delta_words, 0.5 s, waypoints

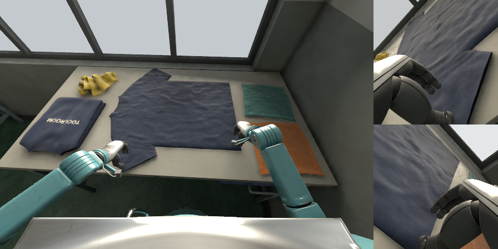R 234 580 328, 0 100 0, 5 0 100, 44, tips 15 18 124, 21 77 125, 4 77 125. L -267 579 234, 0 100 0, -5 0 -100, 45, tips 15 -17 124, 21 -77 125, 4 -77 125. Base. Head 0 55. Camera 1383, 0 82 57, 100 0 0

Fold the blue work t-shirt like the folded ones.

R left 1 down 37 away 1 ccw 1 open 1t500499500i500500500m500500499 L right 1 down 36 near 3 tipaway 0 open 1t500500500i500500500m500500499 B500500500 E501499
